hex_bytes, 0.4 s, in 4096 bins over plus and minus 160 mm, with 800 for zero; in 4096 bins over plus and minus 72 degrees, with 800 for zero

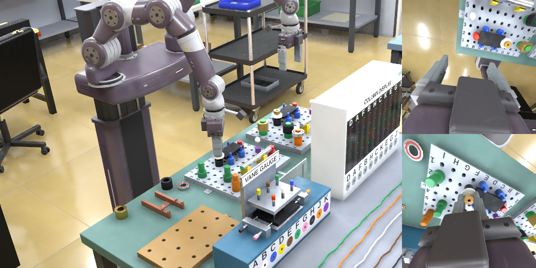R -21 814 1466, 0 100 0, 10 0 99, 23. L 282 676 1856, 0 100 0, -67 0 -74, 94. Base. Camera 892, -4 46 89, 100 10 0

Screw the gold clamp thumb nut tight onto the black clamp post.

8008008008027FD81BA73800800800800800800000800800800
